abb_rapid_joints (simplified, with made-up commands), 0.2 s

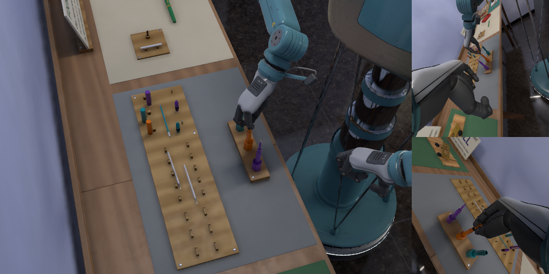R joints 4 29 -38 114 -7 -76 59, 378 -197 125, 0 0 -100, 97 -23 0, 0, tips 9 41 124, 22 52 125, 3 55 125. L joints 79 37 -108 91 -69 37 126, 421 99 206, 0 0 -100, 0 100 0, 29, tips 16 -17 107, 16 -77 108, 6 -44 75. Torso joints 495. Base. Camera 1018 160 1097, -45 -35 -82, -62 79 0
T_ROB_R: MoveAbsJ [3.8,29.2,-37.7,113.5,-6.6,-75.7,59.0], v10, fine, tool0;
T_ROB_R: g_MoveTo 0.0;
T_ROB_R: Set_thumb [8.7,40.6,124.0];
T_ROB_R: Set_index [22.1,52.0,124.9];
T_ROB_R: Set_middle [3.5,55.1,125.2];
T_ROB_L: MoveAbsJ [78.8,37.0,-107.8,90.6,-69.2,36.9,126.4], v10, fine, tool0;
T_ROB_L: g_MoveTo 28.6;
T_ROB_L: Set_thumb [15.7,-16.6,107.0];
T_ROB_L: Set_index [16.2,-76.8,107.7];
T_ROB_L: Set_middle [6.2,-43.8,74.5];
Set_torso [495.3];
Set_base [0.0,0.0,0.0];

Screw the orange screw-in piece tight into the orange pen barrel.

T_ROB_R: MoveAbsJ [4.2,15.9,-34.9,108.1,-21.3,-91.8,73.6], v300, fine, tool0;
T_ROB_R: Set_thumb [16.7,57.2,118.6];
T_ROB_R: Set_index [20.5,43.5,121.4];
T_ROB_R: Set_middle [4.3,49.6,122.7];
T_ROB_L: MoveAbsJ [78.8,36.9,-107.8,90.5,-69.2,37.0,126.3], v10, fine, tool0;
T_ROB_L: g_MoveTo 29.1;
T_ROB_L: Set_thumb [15.4,-15.9,106.5];
T_ROB_L: Set_index [16.4,-76.5,107.7];
T_ROB_L: Set_middle [6.3,-44.1,74.0];
Set_base [0.0,0.1,0.0];
